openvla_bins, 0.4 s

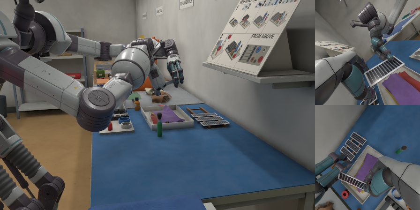R -1 -91 1455, -2 31 95, 42 86 -28, 0, tips 21 46 153, 29 64 155, 5 66 153. L 102 -118 1496, 20 97 -14, -7 16 99, 64, tips 22 -16 153, 30 -100 154, 6 -100 155. Base. Camera 455, -2 -97 -25

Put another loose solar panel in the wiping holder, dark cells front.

104 126 131 104 103 96 0 128 128 128 128 128 128 128 128 128 147 137 132 139 124 134 137 128 128 128 128 128 128 128 128 128 128 128 128
